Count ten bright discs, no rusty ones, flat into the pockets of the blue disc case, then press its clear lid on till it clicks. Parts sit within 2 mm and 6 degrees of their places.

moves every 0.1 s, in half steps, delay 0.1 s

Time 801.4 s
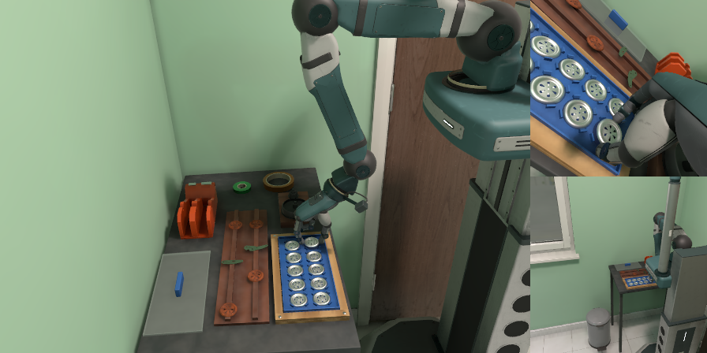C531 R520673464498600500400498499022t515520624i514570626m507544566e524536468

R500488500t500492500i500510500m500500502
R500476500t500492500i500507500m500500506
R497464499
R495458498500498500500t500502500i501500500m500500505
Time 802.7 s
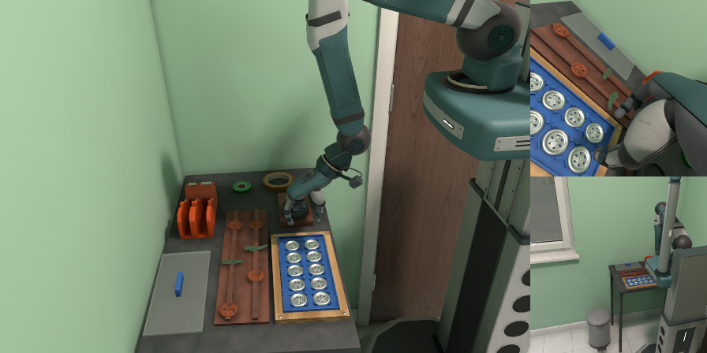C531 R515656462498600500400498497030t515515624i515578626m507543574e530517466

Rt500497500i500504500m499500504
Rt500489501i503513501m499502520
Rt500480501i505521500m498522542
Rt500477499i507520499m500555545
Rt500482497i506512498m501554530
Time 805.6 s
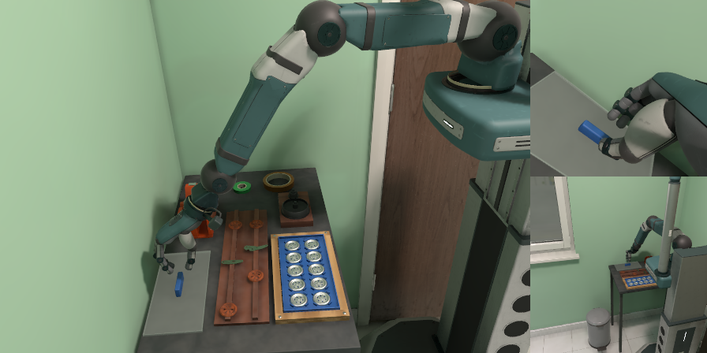C531 R442664433501600490400501495025t515527624i524567625m506567625e525541454

R495524498m500501500
hold
R501504502
hold
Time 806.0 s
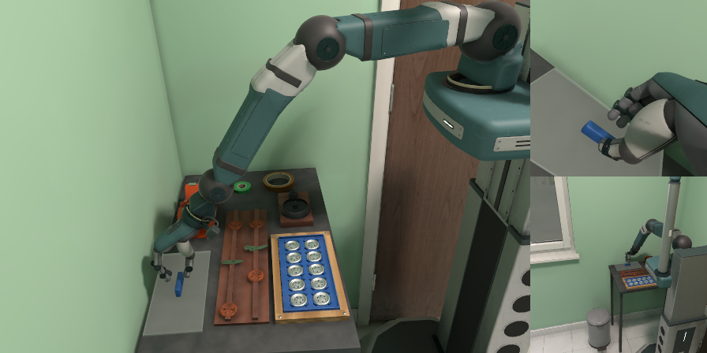C531 R441668433501599490400500495026t515526624i524567625m506568625e524548453

hold
R500516500t500505500i500495500m500495500
R500528500
R500528500i500495500m500495500
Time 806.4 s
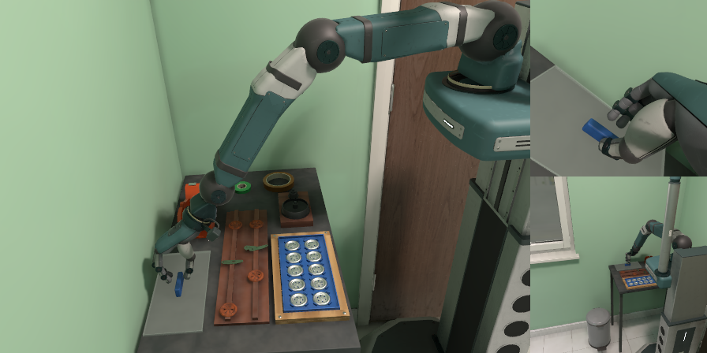C531 R441670433501599490400500495022t515528624i524565625m506566625e524549453

R500520500t500504500i500495500m500495500
R500510500t500504500i500495500m500495500
Rt500504500i500495500m500495500
Rt500504500i500494500m500495500
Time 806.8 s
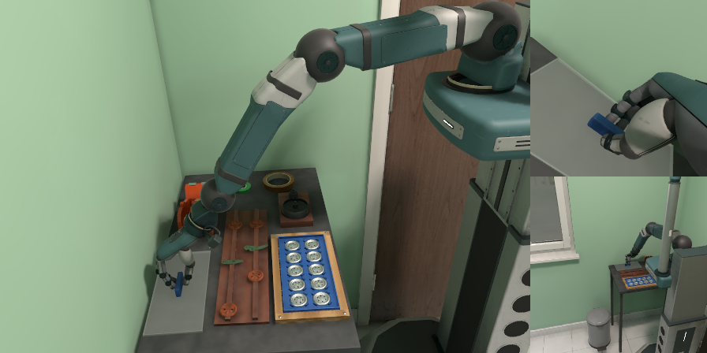C531 R441674433501599490400500495011t515533624i524559626m506559625e524554453

Rt500499500i500499500m500497500
Rt500505499i499498499m500498499
Rt501511497i499496498m500497498
Rt501515495i499494498m500495497
Ri499494498
Rt501514496i498493498m500493497
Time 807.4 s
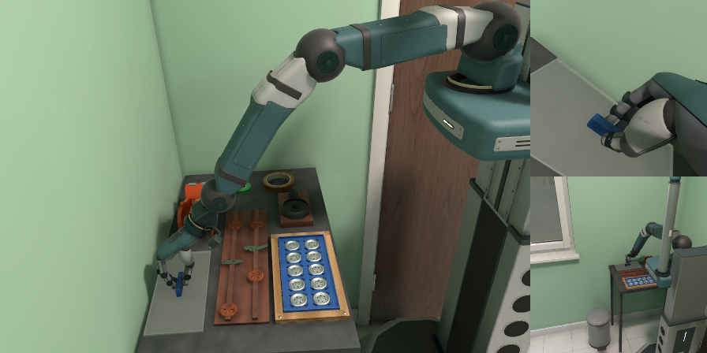C531 R441674433501599490400500495007t515535624i524557626m506557625e524554453

R500492500t501513496
R504484500
R515472503
R527462503
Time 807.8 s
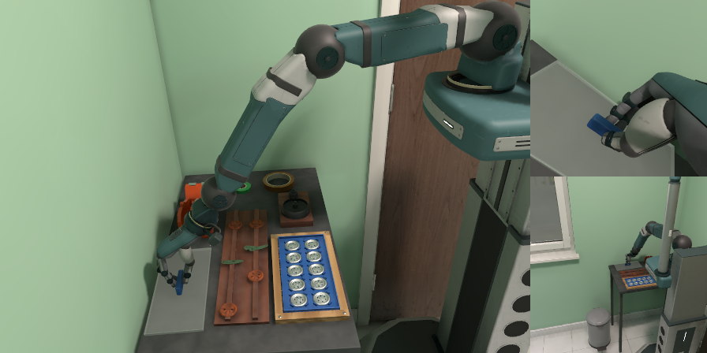C531 R442672433501599490400500495007t515535624i523557626m507557625e524552453

R549458507
R573458508
R590464510498500501500
R602472510
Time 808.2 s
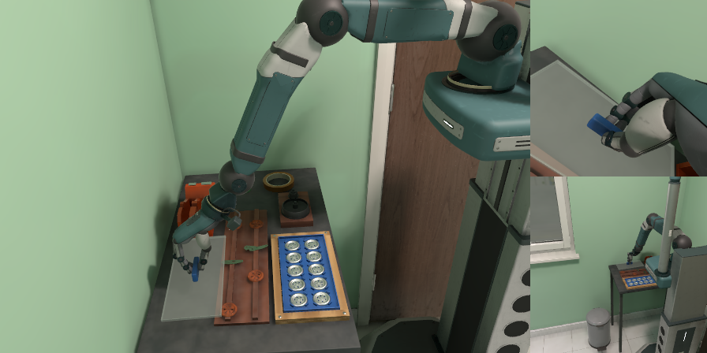C531 R454663434500599489400499495007t515535624i523557626m507557625e525537453

R607480512497502499500
R610486513
R610492513497502499500
R610496513497502499500
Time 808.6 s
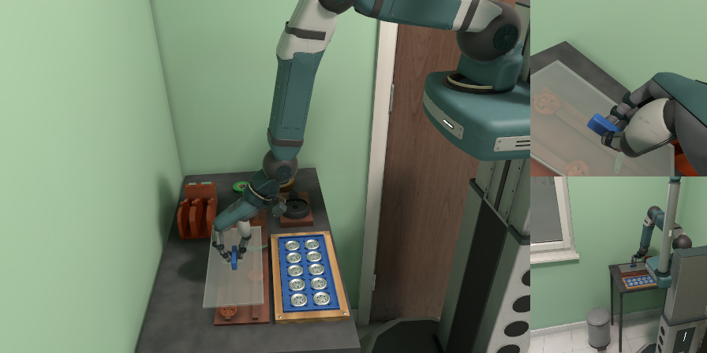C531 R477658437499599487400498496007t515535624i523557626m507557625e529523453

R609502511
R606504510497500499500
R597508511497502499500
R584512508
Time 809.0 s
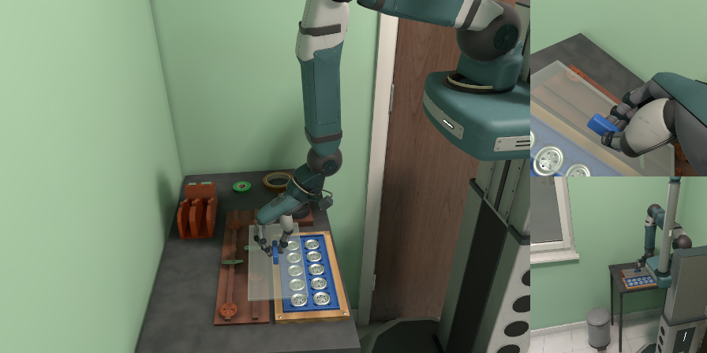C531 R500658440498599485400498497007t515535624i523557626m507557625e531519452

R567516506497500499500
R548516504
R531516503
R517514502
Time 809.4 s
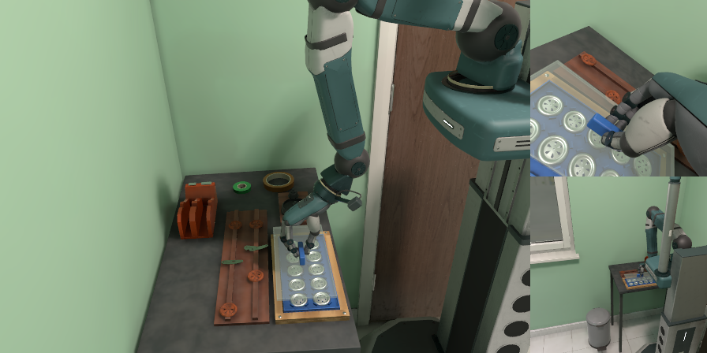C531 R513662441498599484400498498007t515535624i523557626m507557625e529523451

R507510501
hold
R500500500
hold
R500502500
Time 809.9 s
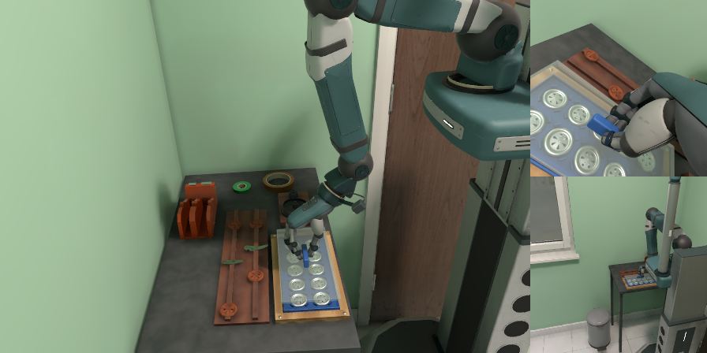C531 R515663441498599484400498498007t515535624i523557626m507557625e529526450

R500512500
R502520499500498500500
R503518501
R501512502
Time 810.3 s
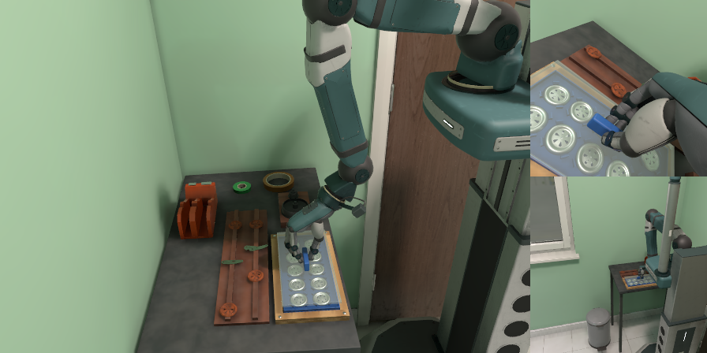C531 R515666441498599484400498497007t515535624i523557626m507557625e528528450

R500510500500500500500
R500510500
R500508500
R500508500
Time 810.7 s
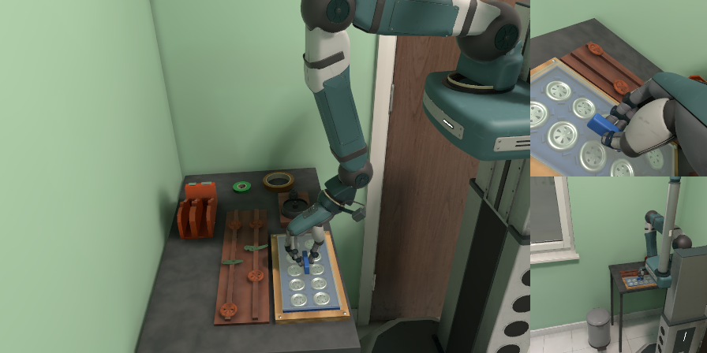C531 R515669441498599484400498497007t515535624i523557626m507557625e527531450

hold
hold
R500504500t501516495i499492497m499492497
R500508500t503525489i498487494m498488494
R500512500t503529487i498486494m498487493
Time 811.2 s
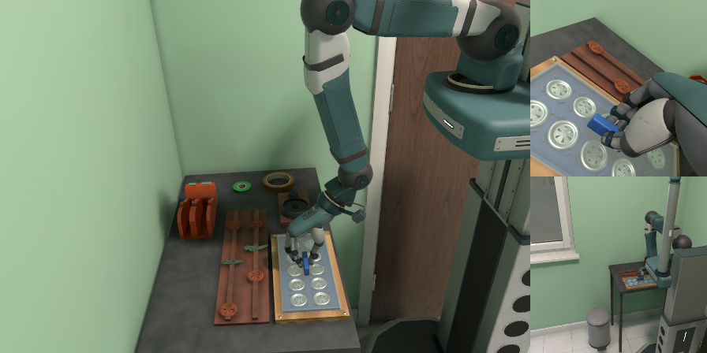C531 R515669441498599484400498497007t515535624i523557626m507557625e527532450

R502516499i497486494m499487493
R500522500t503529487m500487494
R500524500i496485494
R500524500
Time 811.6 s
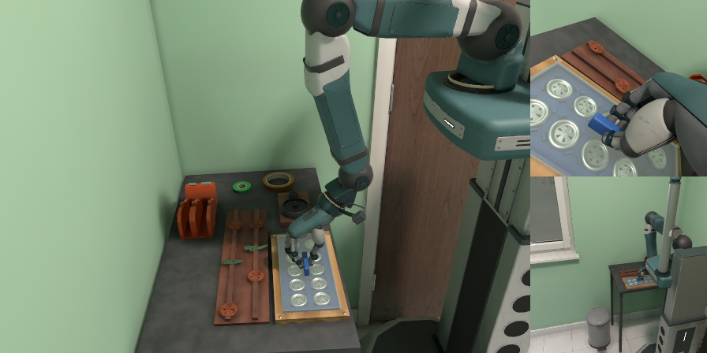C531 R515670441498599484400497497005t516536624i524556625m506556624e527533450

R500522500
R500510500
R500498500
R500492500
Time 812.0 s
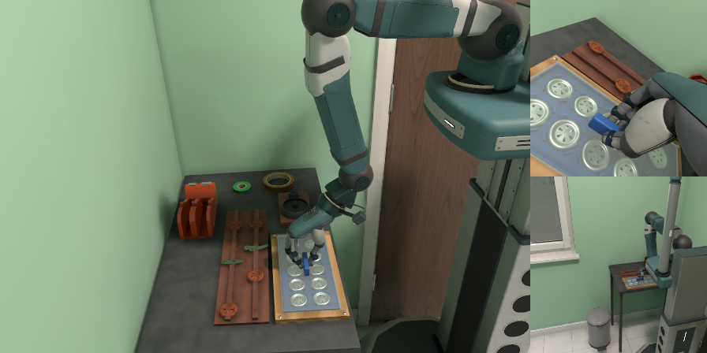C531 R515670441498599484400497497006t515536624i522557625m506557625e527533450

R500488500
hold
hold
Rm499486492
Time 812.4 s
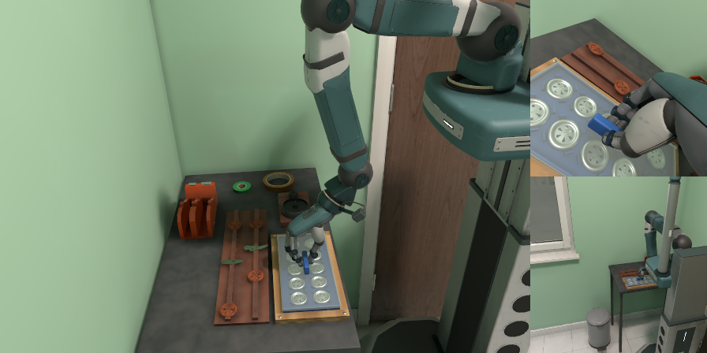C531 R515669441498599484400498497006t515536624i522557625m506557625e527531450

hold
hold
R500504500t502515495i499492497m499493497
R500510500t500501500i500501500m499500500
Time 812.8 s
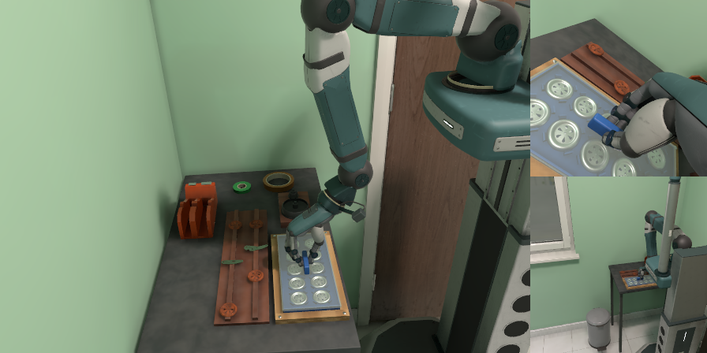C531 R515669441498599484400498497006t515536624i522557625m507557625e527531450

Rt500498500i500502500m500502500
Rt500496500i500504500m500504500
Rt500490500i500511500m500511500
Rt500477499i500520499m500523499
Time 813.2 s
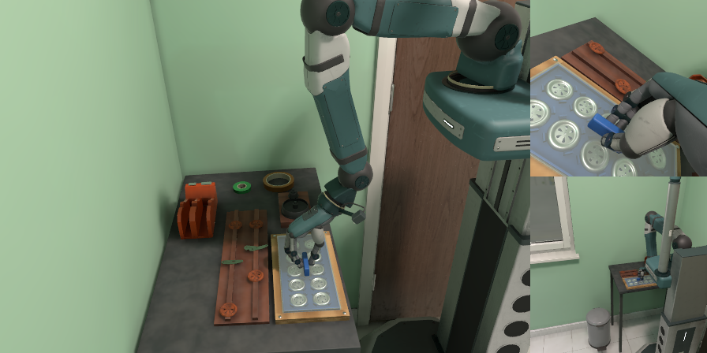C531 R515670441498599484400498497011t515533624i523559626m506559625e527532450

R500494500t500482500i500517500m500518500
R501482502i501512500m500512500
R501464502t500497500
R500448500
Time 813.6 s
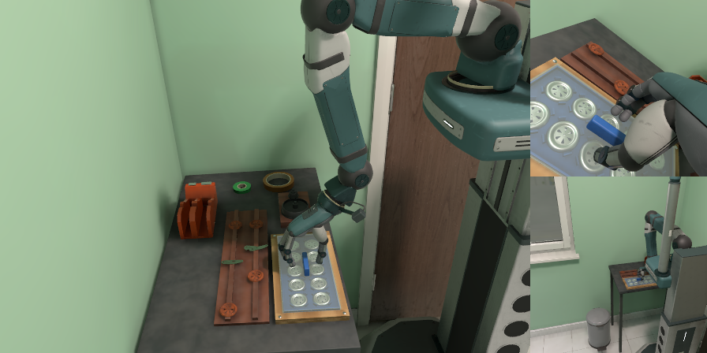C531 R515668441498599484400498497050t515514624i523578625m506579625e527531450

R500432500
R500418500
R500412500
R502414499
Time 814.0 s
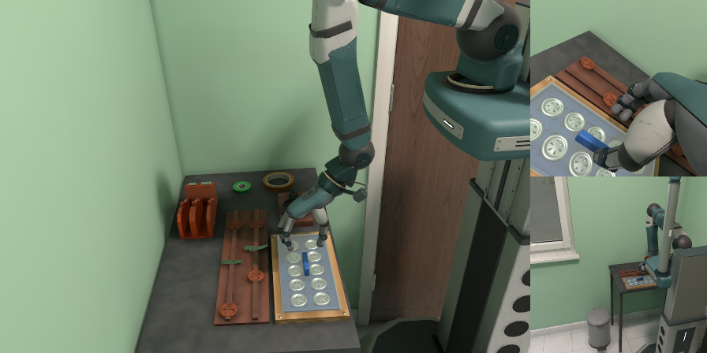C531 R515654441498599484400498497052t515513624i524580626m506580625e532516451

R502430499
R499450498
R497474499
R500492500
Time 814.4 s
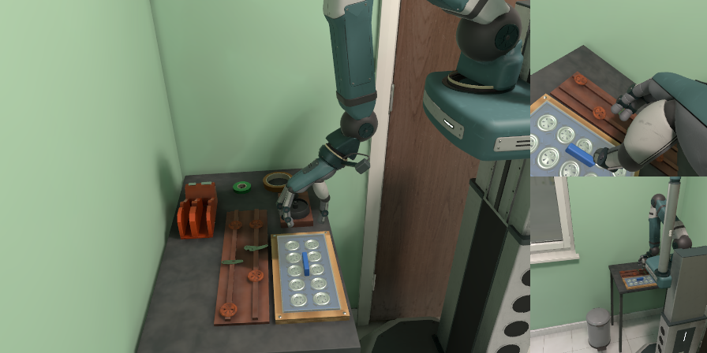C531 R515638441498599484400498497052t515513624i524580626m506580625e542500453

hold
hold
hold
hold
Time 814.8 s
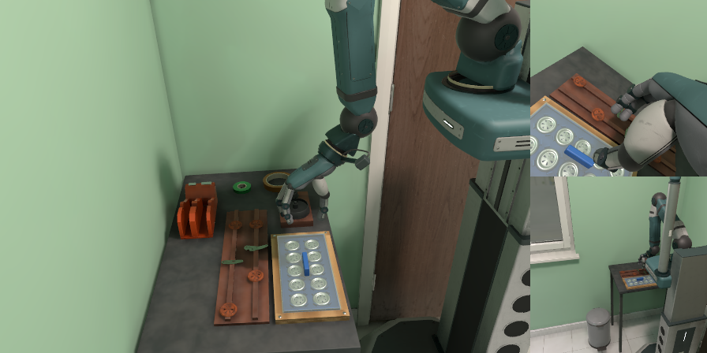C531 R515637441498599484400498497052t515513624i524580626m506580625e543498453

hold
hold
hold
hold
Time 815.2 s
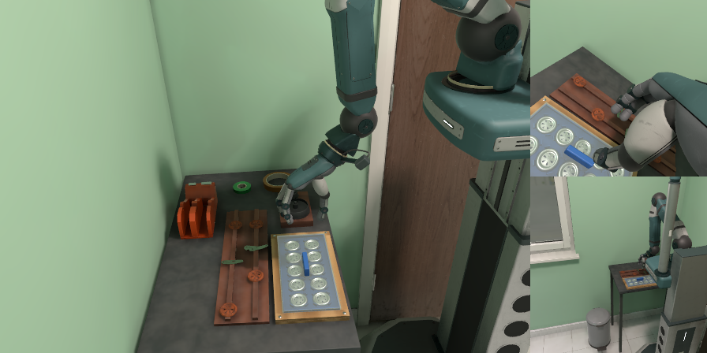C531 R515637441498599484400498497052t515513624i524580626m506580625e542498453

done
